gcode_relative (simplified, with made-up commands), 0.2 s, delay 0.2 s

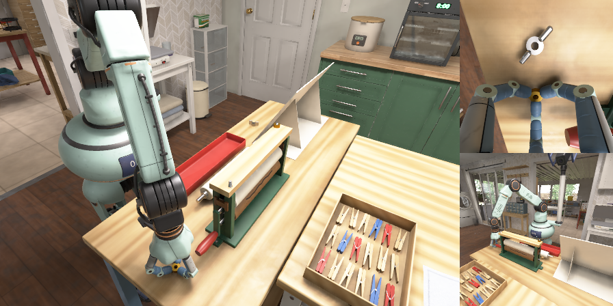R 461 -208 0, 0 0 -100, 50 86 0, 16, tips 0 -17 132, 13 7 132, -14 7 133. Base. Camera 754 -429 598, -45 68 -58, 83 56 2

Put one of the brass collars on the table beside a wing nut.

G91 G1 X0.0 Y0.0 Z0.0 A0.0 B0.0 C0.0 S30.8
M100 (thumb) 0.0 -4.4 0.1
M100 (index) 4.4 3.4 0.2
M100 (middle) -5.1 2.7 -0.9
